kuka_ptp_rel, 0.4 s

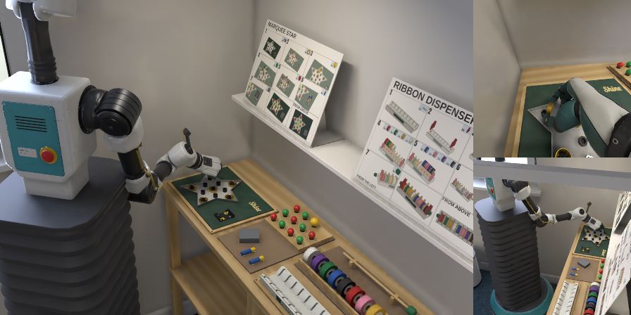R joints 18 -3 62 -44 -44 107, 592 -270 58, 55 16 -82, 30 -96 1, 16, tips 15 26 124, 15 68 125, 6 45 63, -10 42 57, -22 41 51. Torso joints 447. Base. Camera -1188 -743 1160, 85 18 -49, 21 -98 1

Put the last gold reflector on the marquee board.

PTP_REL {A1 -0.17, A2 -0.15, A3 1.99, A4 1.04, A5 -1.38, A6 -1.68}
GRIP(0.4)
SET_little({little_x -0.5, little_y 1.3, little_z -1.2})
